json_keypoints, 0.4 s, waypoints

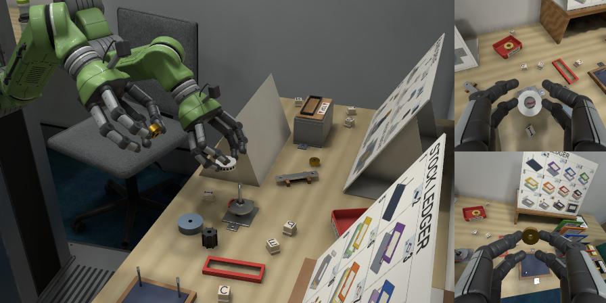R 542 -391 310, 75 -31 -58, -18 -94 28, 23, tips 19 -18 147, 18 20 147, -18 15 145, -18 -15 145. L 612 -159 142, 64 -32 -70, -46 -89 -1, 37, tips 18 26 146, 18 -27 147, -18 -28 147, -18 27 147. Base. Camera 896 -1098 741, -25 82 -51, 96 27 -3
{"right": {"points": [451.8, -353.1, 379.2, 546.2, -370.8, 304.0, 538.6, -411.0, 316.1], "thumb": [18.8, -18.3, 147.0], "index": [18.4, 20.4, 147.0], "middle": [-18.4, 15.1, 145.2], "ring": [-18.4, -15.2, 145.2]}, "left": {"points": [534.9, -120.0, 225.5, 598.7, -183.9, 141.5, 624.8, -133.2, 142.2], "thumb": [18.4, 26.4, 146.3], "index": [18.4, -26.7, 146.6], "middle": [-18.4, -27.9, 147.1], "ring": [-18.4, 27.4, 146.6]}, "base": [0.0, 0.0, 0.000]}

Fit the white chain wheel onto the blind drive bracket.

{"right": {"points": [451.5, -352.8, 379.3, 544.6, -377.6, 306.4, 539.7, -403.4, 314.2], "thumb": [18.8, -14.4, 145.9], "index": [18.4, 15.5, 145.9], "middle": [-18.4, 15.2, 145.4], "ring": [-18.4, -15.4, 145.3]}, "left": {"points": [567.7, -134.2, 202.3, 631.3, -198.9, 118.7, 657.5, -147.9, 118.8], "thumb": [18.4, 26.6, 146.4], "index": [18.4, -26.3, 146.6], "middle": [-18.4, -18.9, 145.4], "ring": [-18.4, 18.4, 144.6]}}
